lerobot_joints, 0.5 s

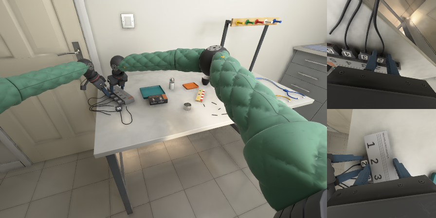R joints 97 26 -106 72 -92 58 29, 1040 -103 36, 38 14 -91, 33 -94 -1, 65. L joints 91 15 -97 57 105 -66 -32, 1035 -34 23, 12 -35 -93, 95 32 0, 27. Torso joints 520. Camera 147 -37 494, 74 -33 -59, -41 -91 0
{"right_j1.pos": 96.8, "right_j2.pos": 26.1, "right_j3.pos": -105.6, "right_j4.pos": 71.9, "right_j5.pos": -91.8, "right_j6.pos": 58.0, "right_j7.pos": 29.3, "right_grip.pos": 59, "left_j1.pos": 90.6, "left_j2.pos": 14.8, "left_j3.pos": -96.6, "left_j4.pos": 56.9, "left_j5.pos": 105.0, "left_j6.pos": -65.6, "left_j7.pos": -32.1, "left_grip.pos": 24, "t1.pos": 519.8}

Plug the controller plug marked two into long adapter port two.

{"right_j1.pos": 96.9, "right_j2.pos": 26.0, "right_j3.pos": -105.8, "right_j4.pos": 71.8, "right_j5.pos": -92.3, "right_j6.pos": 58.2, "right_j7.pos": 29.5, "right_grip.pos": 50, "left_j1.pos": 90.8, "left_j2.pos": 14.8, "left_j3.pos": -96.8, "left_j4.pos": 57.0, "left_j5.pos": 104.7, "left_j6.pos": -65.8, "left_j7.pos": -32.0, "left_grip.pos": 38, "t1.pos": 519.9}
